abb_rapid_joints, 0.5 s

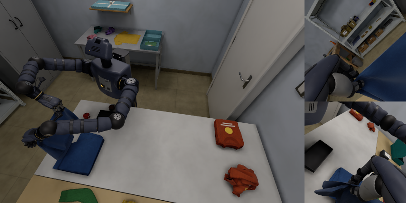R joints 116 34 -97 89 142 -77 -57, 464 -60 1152, 0 0 -100, -36 93 0, 2, tips 9 33 125, 21 47 125, 5 53 126, -13 47 121, -28 49 110. L joints 98 25 -77 68 105 -57 -29, 673 21 1152, 26 -17 -95, -35 90 -26, 0, tips 23 -39 124, 22 -58 128, 4 -51 125, -12 -48 122, -28 -49 109. Torso joints 671. Base. Camera 632 721 1908, -55 -31 -78, -51 86 2
T_ROB_R: MoveAbsJ [116.3,34.2,-96.9,89.2,142.4,-77.2,-57.1], vmax, fine, tool0;
T_ROB_R: g_MoveTo 1.7;
T_ROB_R: Set_thumb [8.8,33.4,124.7];
T_ROB_R: Set_index [21.3,47.3,124.7];
T_ROB_R: Set_middle [5.2,52.9,126.2];
T_ROB_R: Set_ring [-12.6,47.0,121.3];
T_ROB_R: Set_little [-27.7,49.0,109.6];
T_ROB_L: MoveAbsJ [97.9,24.7,-77.0,67.9,104.6,-56.6,-28.9], vmax, fine, tool0;
T_ROB_L: g_MoveTo 0.1;
T_ROB_L: Set_thumb [23.2,-39.2,124.2];
T_ROB_L: Set_index [21.6,-57.7,127.6];
T_ROB_L: Set_middle [3.6,-50.9,125.3];
T_ROB_L: Set_ring [-12.3,-47.5,122.1];
T_ROB_L: Set_little [-27.8,-49.5,109.5];
Set_torso [671.1];
Set_base [0.0,0.0,0.0];

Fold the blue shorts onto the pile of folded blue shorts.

T_ROB_R: MoveAbsJ [113.1,35.4,-96.5,81.6,140.8,-82.9,-63.7], vmax, fine, tool0;
T_ROB_R: g_MoveTo 0.0;
T_ROB_R: Set_thumb [19.1,71.5,106.7];
T_ROB_R: Set_index [18.7,29.9,115.7];
T_ROB_R: Set_middle [5.0,41.1,120.0];
T_ROB_R: Set_ring [-11.7,43.5,119.5];
T_ROB_R: Set_little [-27.3,49.3,109.6];
T_ROB_L: MoveAbsJ [97.0,14.9,-76.5,54.6,103.4,-55.5,-34.0], vmax, fine, tool0;
T_ROB_L: g_MoveTo 0.0;
T_ROB_L: Set_thumb [20.2,-72.0,107.8];
T_ROB_L: Set_index [18.9,-31.8,116.1];
T_ROB_L: Set_middle [4.7,-41.3,120.0];
T_ROB_L: Set_ring [-12.4,-47.7,121.6];
T_ROB_L: Set_little [-27.8,-49.4,109.5];
